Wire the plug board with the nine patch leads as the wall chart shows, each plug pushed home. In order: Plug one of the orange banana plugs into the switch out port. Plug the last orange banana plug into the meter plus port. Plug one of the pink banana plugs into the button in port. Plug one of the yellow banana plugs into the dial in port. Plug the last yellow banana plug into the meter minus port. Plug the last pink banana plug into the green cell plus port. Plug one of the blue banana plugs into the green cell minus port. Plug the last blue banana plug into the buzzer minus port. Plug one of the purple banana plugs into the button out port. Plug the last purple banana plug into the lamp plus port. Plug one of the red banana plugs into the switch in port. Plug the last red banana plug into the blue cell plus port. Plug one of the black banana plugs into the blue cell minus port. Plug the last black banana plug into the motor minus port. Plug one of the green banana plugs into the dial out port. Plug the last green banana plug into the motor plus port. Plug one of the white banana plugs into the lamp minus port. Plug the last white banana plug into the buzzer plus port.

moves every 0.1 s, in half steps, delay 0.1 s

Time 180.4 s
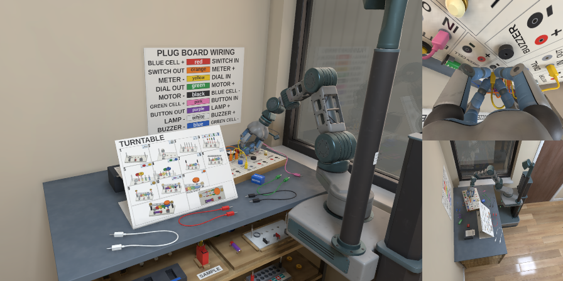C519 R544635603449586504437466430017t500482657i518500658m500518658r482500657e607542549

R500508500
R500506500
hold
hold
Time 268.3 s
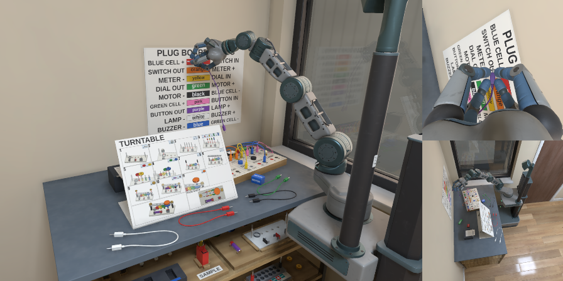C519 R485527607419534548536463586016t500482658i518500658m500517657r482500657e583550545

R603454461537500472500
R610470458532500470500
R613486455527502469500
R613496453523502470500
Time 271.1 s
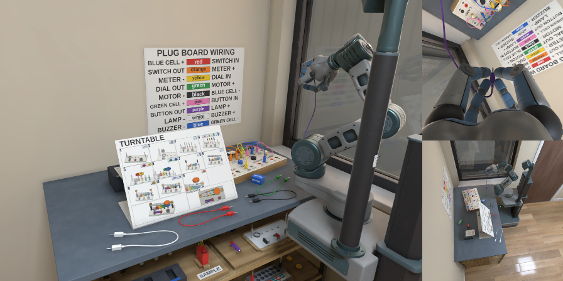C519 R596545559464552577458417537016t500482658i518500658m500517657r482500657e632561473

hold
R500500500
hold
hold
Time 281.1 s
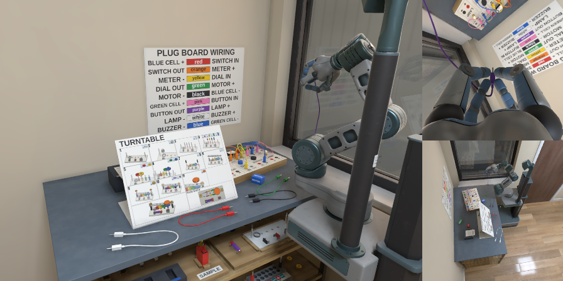C519 R597545558464553577458417537016t500482658i518500658m500517657r482500657e632561473

hold
hold
hold
hold
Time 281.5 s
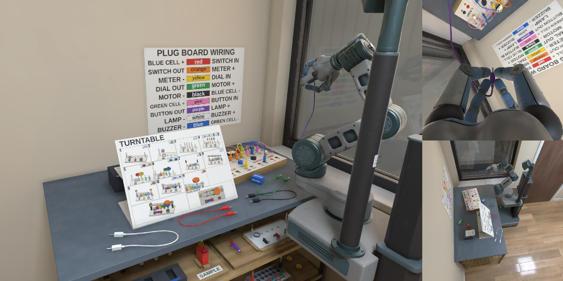C519 R597545558464553577458417537016t500482658i518500658m500517657r482500657e632561473

hold
hold
hold
hold
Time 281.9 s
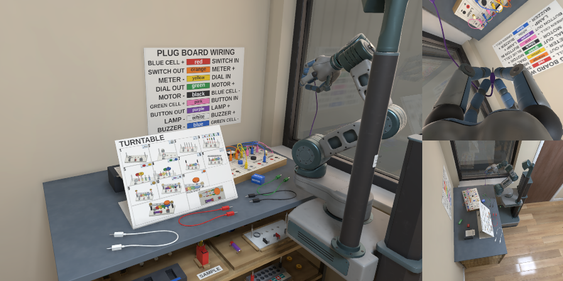C519 R597545558464553577458417537016t500482658i518500658m500517657r482500657e632561473

hold
hold
hold
hold
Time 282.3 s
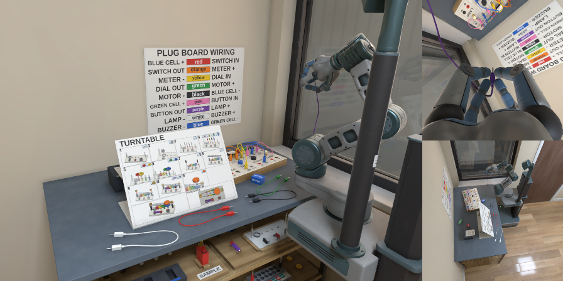C519 R597545558464553577458417537016t500482658i518500658m500517657r482500657e632561473

hold
hold
hold
hold
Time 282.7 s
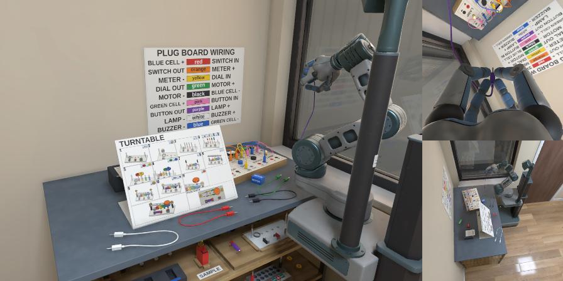C519 R597545558464553577458417537016t500482658i518500658m500517657r482500657e632561473

hold
hold
hold
hold
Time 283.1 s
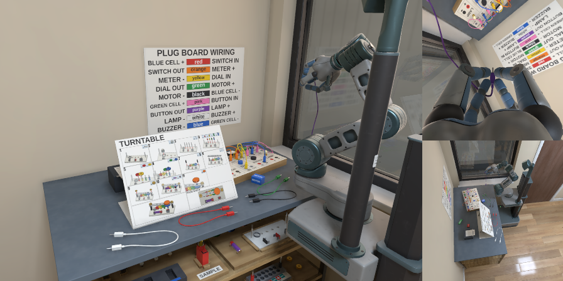C519 R597545558464553577458417537016t500482658i518500658m500517657r482500657e632561473

hold
hold
hold
hold
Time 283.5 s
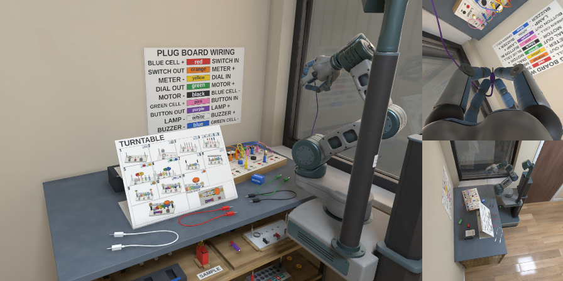C519 R597545558464553577458417537016t500482658i518500658m500517657r482500657e632561473

hold
hold
hold
hold
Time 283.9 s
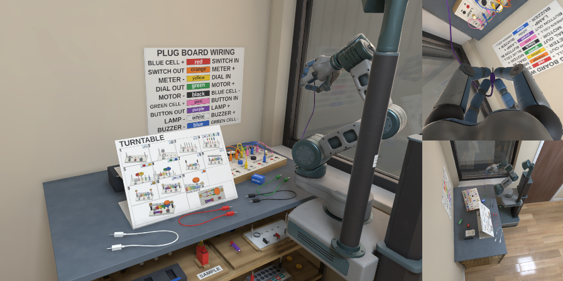C519 R597545558464553577458417537016t500482658i518500658m500517657r482500657e632561473

hold
hold
hold
hold
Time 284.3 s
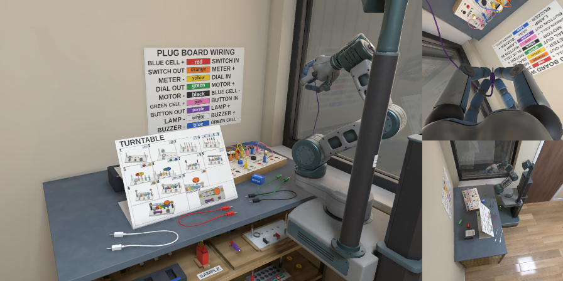C519 R597545558464553577458417537016t500482658i518500658m500517657r482500657e632561473

hold
hold
hold
hold
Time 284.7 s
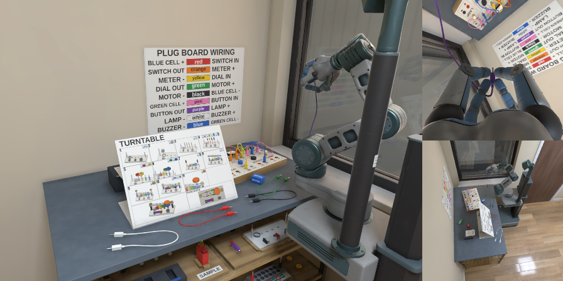C519 R597545558464553577458417537016t500482658i518500658m500517657r482500657e632561473

hold
R501502502
R506520504494500496500
R511540507491500493500
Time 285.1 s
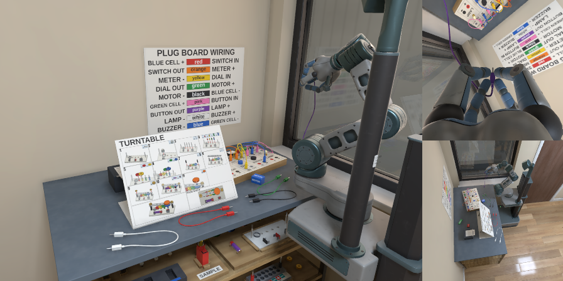C519 R597545559464553577458417538016t500482658i518500658m500517657r482500657e633561473

R514554510488500491500
R513558508486502490500
R511560507483502489500
R506562506483502489500
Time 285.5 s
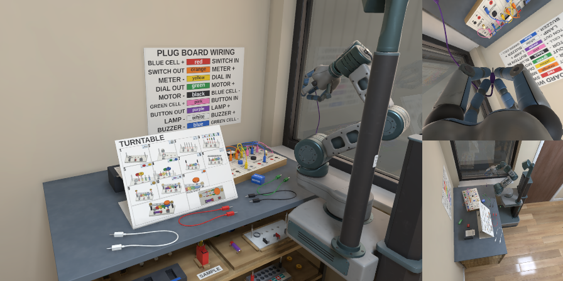C519 R600557560469562572453424545016t500482658i518500658m500517657r482500657e636563474

R505566509485502488500e517506505
R500568513485500488500e521502512
R487566534486496484500e536484547
R475562560486492479500e553462587
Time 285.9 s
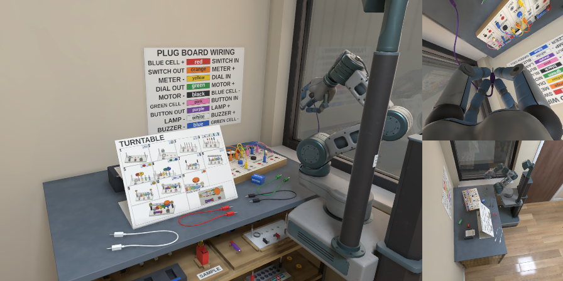C519 R600571562475572564447434553016t500482658i518500658m500517657r482500657e640564476

R470560575488488479500e562442597
R469556579493486479500e552422573
R471554574495482481500e522414537
R472558570495478485500
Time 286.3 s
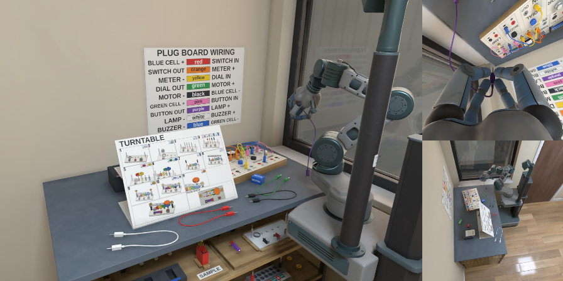C519 R594584578483581557433448553016t500482658i518500658m500517657r482500657e651552493

R472562570498472488500
R476566570500468489500
R480566573503464490500
R482566574505462490500
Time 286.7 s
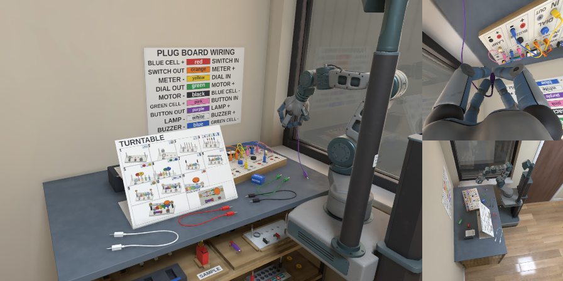C519 R589598592481584551418458539016t500482658i518500658m500517657r482500657e644538499

R482568574505458492500
R484570574505452492500
R487568571505444496500
R488568566506438498500
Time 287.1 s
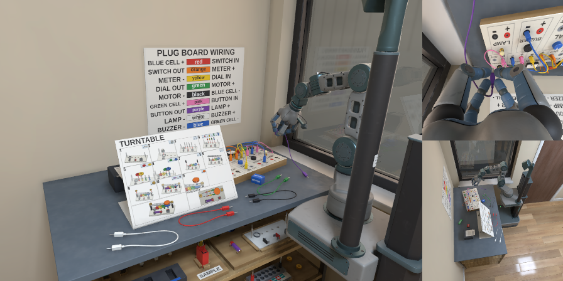C519 R585613607471585545407463510016t500482658i518500658m500517657r482500657e634534514

R489566559508434504500
R490564555511434507500
R481554554511448507500
R469546549508464505500
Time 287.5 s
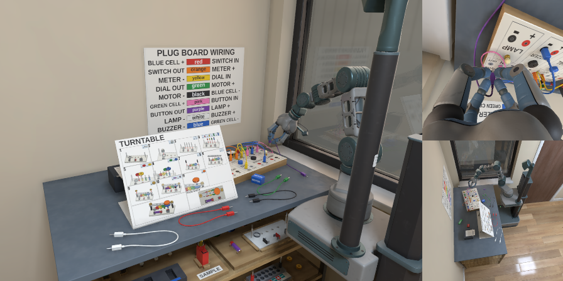C519 R581627618452582531414462466016t500482658i518500658m500517657r482500657e633539537

R461536540506480504500
R470528528
R484514514
hold
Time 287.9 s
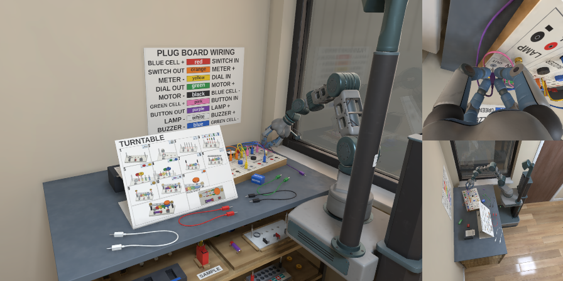C519 R574634625447580527420462455016t500482658i518500658m500517657r482500657e630546551

hold
hold
hold
hold
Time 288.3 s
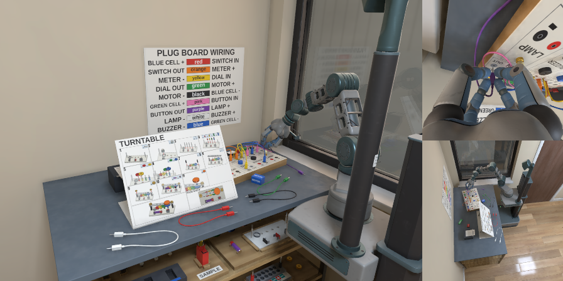C519 R574634626447580527419462455016t500482658i518500658m500517657r482500657e630547551

hold
R500500500497498499500
R500502500496496499500
R498504501
R498508501
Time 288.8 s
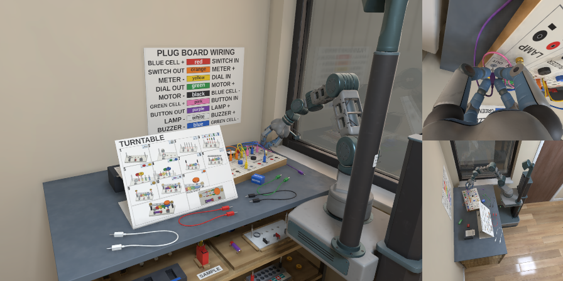C519 R574634626447581526420462454016t500482658i518500658m500517657r482500657e630547552

R498508501
R500510500
R501512497
R499512498
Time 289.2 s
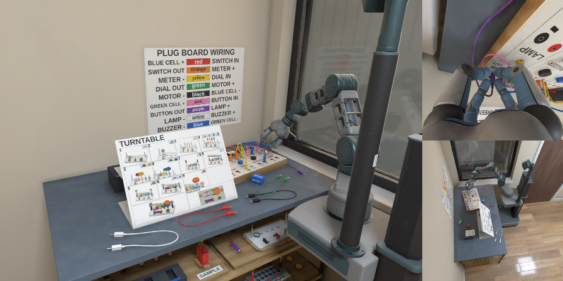C519 R574636626446581525420461454016t500482658i518500658m500517657r482500657e629548553

R500512500
R500510500
R500508500
hold
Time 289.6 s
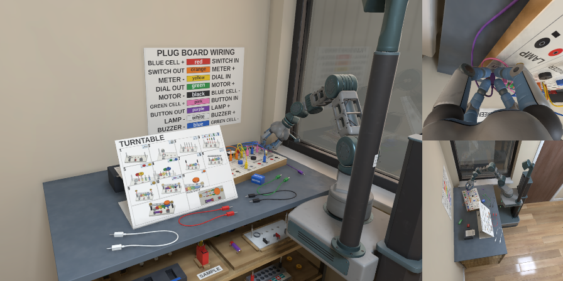C519 R574638626446581525420461454016t500482658i518500658m500517657r482500657e629548554

hold
hold
hold
hold
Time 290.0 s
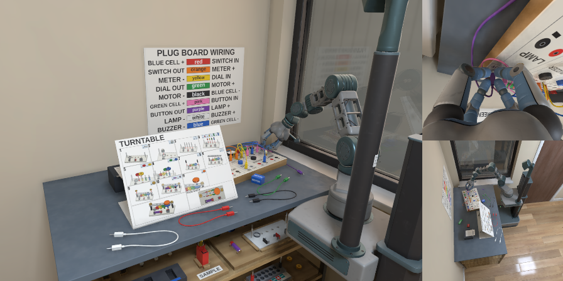C519 R574638626446580525420461454016t500482658i518500658m500517657r482500657e629548554

hold
Rt500498500i503500500m500496498r505500498
Rt500494500i507500500m500509501r493500501
Rt500494500m500510501r491500501
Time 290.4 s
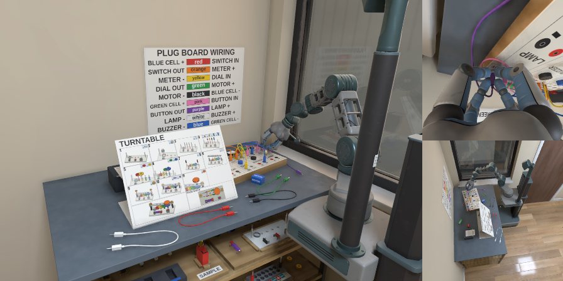C519 R574638626446580525420461454017t500482658i518500658m500518657r481500657e629548554

Rm500510501
Rm500504500r494500500
Rm500499500r498500500
hold
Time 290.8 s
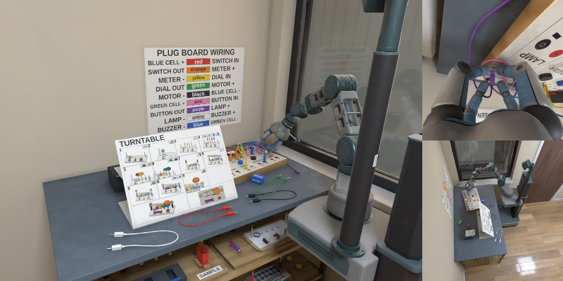C519 R574639626446581525420461454033t500476658i524500658m500528658r474500658e629548554

R500498500497502499500r501500500
R498498501494504496500r502500500
R494496502488512490500i501500500
R491494503479522484500
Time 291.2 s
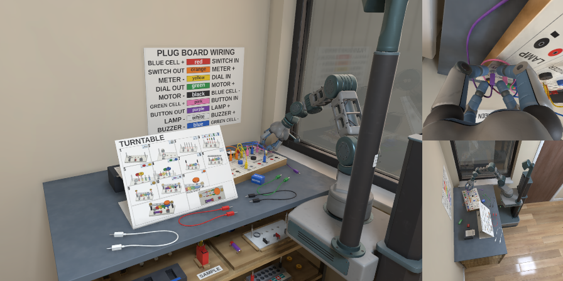C519 R574638626448582524419461456031t500476658i524500658m500525658r474500657e629548554

R488490507470532475500r501500500
R486490507463542467500
R482492509463548462500
R482496509466552459500
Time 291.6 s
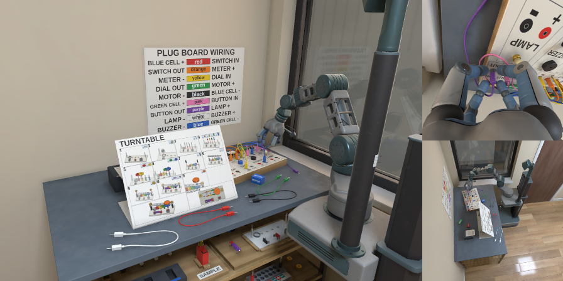C519 R572637626467593515406469482030t500476658i525500658m500525658r476500657e619549556

R484500508473548461500
R485502505481540466500r499500501
R491502503490526478500
R496502501494510489500m500501500
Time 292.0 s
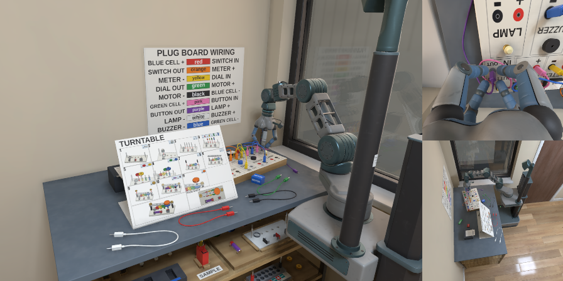C519 R570637627495600502402495519029t500476658i525500658m500524657r476500657e602555562

R500502500499502496500r499500500
R500502500
hold
Rt500503500i497500500m500499501r502500500
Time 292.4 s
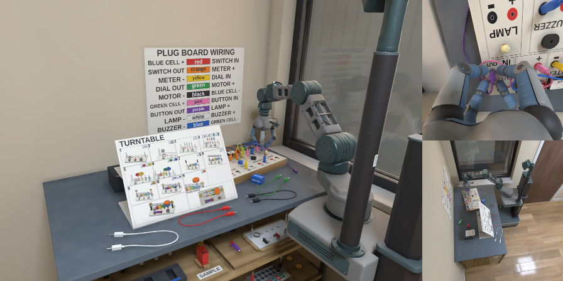C519 R570637627500600500403500523029t500476658i525500658m500524657r475500658e599556563

Rt500505500i495500500m500496501r505500500
Rt500505500i495500500m500496500r505500500
Rt500505500i495500500m500495500r505500500
Rt500505500i495500500m500495500r505500500
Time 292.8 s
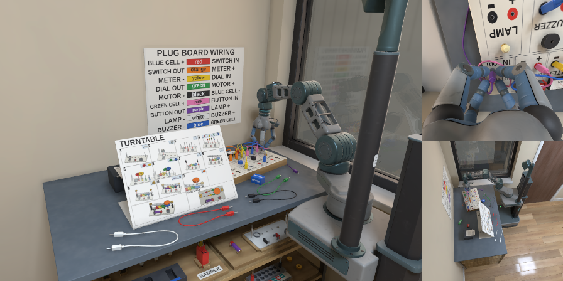C519 R570637627500600500403500523022t500480658i521500658m500521658r479500658e599556563

Rt500505500i495500500m500495500r505500500
Rt500506500i495500500m500495500r505500500
Rt500506500i495500500m500495500r506500500
Rt500504500i494500500m500499500r506500500
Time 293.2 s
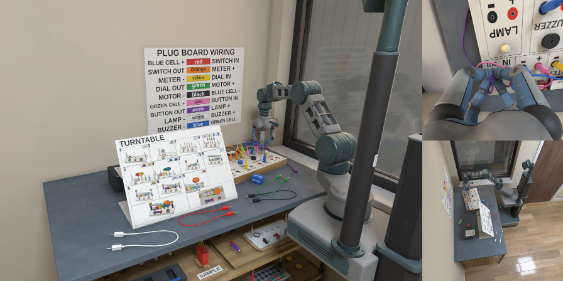C519 R570637627500600500403500523011t500486658i516500658m500515658r484500658e598556563

Rt500500499i494500499r501500499
Rt500511494i485500492m500484492r515500492
Rt500523486i469500478m500467479r533500478
Rt500530480i461500467m500459468r541500467
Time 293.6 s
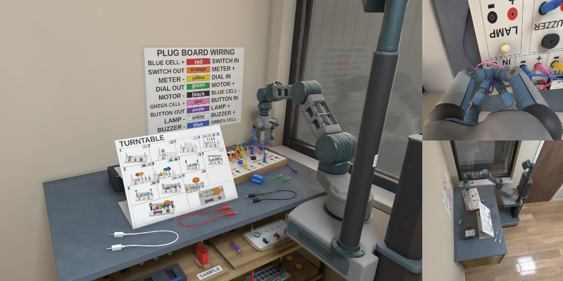C519 R570637627500600500403500523008t500487658i513500658m500515658r486500658e598556563

Rt500525485i466500475m500465475r535500475
Ri467500475
Rt500524485
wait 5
R500500500
hold
hold
R500504500
R502508499
R502512499t500525483i465500473m500463473r537500472
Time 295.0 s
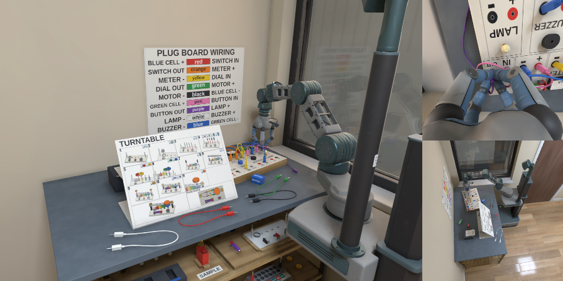C519 R570637627500600500403500523005t500489657i511500657m500513658r487500658e598556563

R502514499t500528480i462500468m500460468r540500468
R502516499t500531478i458500464m500456463r544500463
R502518499t500532476i457500461m500455460r545500460
R500520500
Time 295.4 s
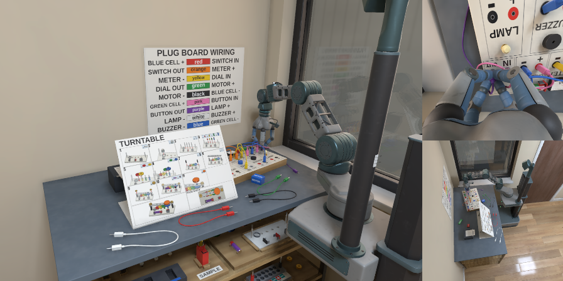C519 R570638627500600501403500523005t500489657i511500657m500513657r487500658e599556563

R500520500
R500518500
hold
hold
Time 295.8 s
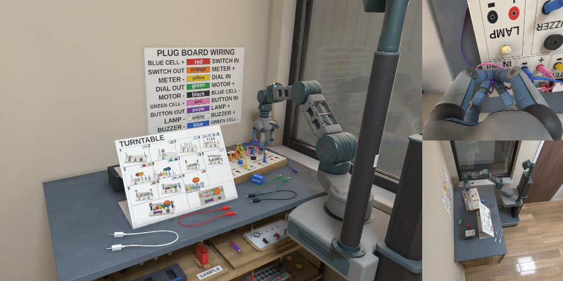C519 R570639627500600501403499523004t500489657i511500657m500513657r487500657e599557563

R500514500t500528480i461500466m500459466r541500466
R500510500t500512490i479500483m500477483r523500483
R500508500t500493498i504500497m500502497r498500497
R500504500t500487500i513500500m500512500r488500500
Rt500486502i514500502m500513502r487500501
R500498500i513500502m500513502r487500502
